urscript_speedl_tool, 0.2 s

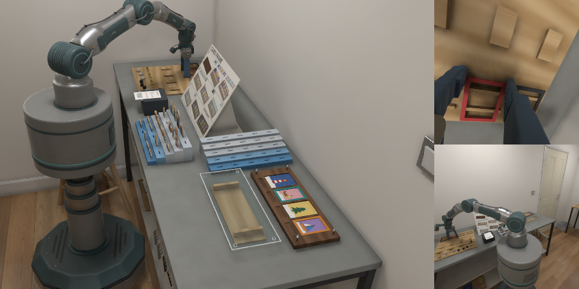R -149 947 2327, -5 98 18, -24 -19 95, 71. Base. Camera 974, 2 52 85, 100 -3 0

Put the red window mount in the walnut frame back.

speedl(in_tool([-0.003, 0.014, -0.056, 0.00, 0.00, 0.00]), a=5)
rq_move(61)
set_base([0.000, 0.000, 0.00])
